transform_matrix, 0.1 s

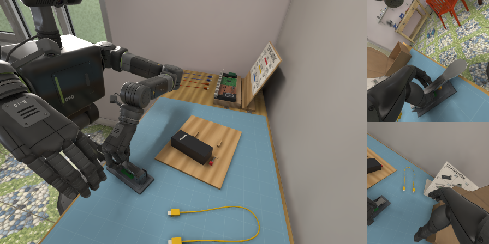R 476 -289 236, 0 0 -100, 100 0 0, 96, tips 15 -12 123, 21 106 124, 4 106 125, -13 107 122, -28 104 102. L 412 -134 45, 16 -3 -99, 18 98 -1, 15, tips 15 -31 124, 24 -61 125, 6 -61 125, -10 -43 56, -22 -42 51. Base. Camera 725 -391 495, -30 73 -61, 91 42 5
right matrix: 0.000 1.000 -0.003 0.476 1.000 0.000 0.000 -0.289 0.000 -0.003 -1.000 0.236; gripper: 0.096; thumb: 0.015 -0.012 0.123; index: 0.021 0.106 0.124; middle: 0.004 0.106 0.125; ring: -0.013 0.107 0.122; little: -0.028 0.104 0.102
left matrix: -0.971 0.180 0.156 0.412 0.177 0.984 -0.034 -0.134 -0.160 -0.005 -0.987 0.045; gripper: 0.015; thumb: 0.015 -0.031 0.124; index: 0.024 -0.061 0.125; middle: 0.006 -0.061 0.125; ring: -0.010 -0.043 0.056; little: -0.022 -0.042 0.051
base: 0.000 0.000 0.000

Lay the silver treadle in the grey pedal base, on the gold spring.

right matrix: 0.000 1.000 -0.003 0.476 1.000 0.000 0.001 -0.289 0.001 -0.003 -1.000 0.237
left matrix: -0.971 0.180 0.156 0.414 0.177 0.984 -0.034 -0.134 -0.160 -0.006 -0.987 0.045; gripper: 0.000; thumb: 0.016 -0.052 0.117; index: 0.022 -0.052 0.122; middle: 0.006 -0.048 0.119; little: -0.021 -0.042 0.051
